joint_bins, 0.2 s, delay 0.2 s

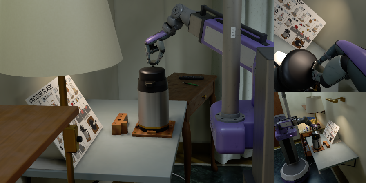R joints -35 104 62 29 -76 -46, 481 429 304, 0 5 -100, 15 99 5, 3, tips 17 30 122, 17 65 123, 7 33 70, -8 29 64, -17 31 57. Torso joints 706. Base. Camera -1295 340 694, 96 9 -28, 8 -100 -4

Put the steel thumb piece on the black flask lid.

128 128 129 129 128 119 0 128 128 128 128 128 128 128 128 128 128 128 128 128 128 128 128 128 128 128
